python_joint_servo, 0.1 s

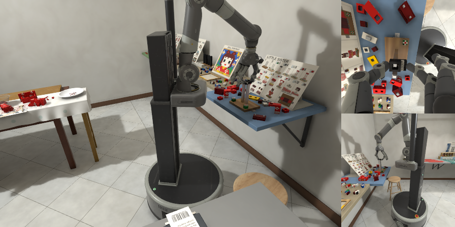R joints -12 2 10 126 -17 61 154, 420 144 972, 0 0 -100, -85 -52 0, 43, tips 0 -35 176, 30 95 176, 0 32 177, -30 94 176. Torso joints 685. Base. Camera 209 -1232 1427, -19 87 -45, 98 18 -7
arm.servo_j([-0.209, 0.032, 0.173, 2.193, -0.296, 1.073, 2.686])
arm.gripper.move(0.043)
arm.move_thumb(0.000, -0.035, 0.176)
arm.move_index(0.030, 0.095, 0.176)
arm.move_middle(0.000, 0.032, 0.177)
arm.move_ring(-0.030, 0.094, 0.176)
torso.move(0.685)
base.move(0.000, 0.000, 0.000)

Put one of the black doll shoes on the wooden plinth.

arm.servo_j([-0.212, 0.069, 0.175, 2.220, -0.287, 0.995, 2.721])
arm.gripper.move(0.028)
arm.move_thumb(0.000, -0.030, 0.175)
arm.move_middle(0.000, 0.025, 0.176)
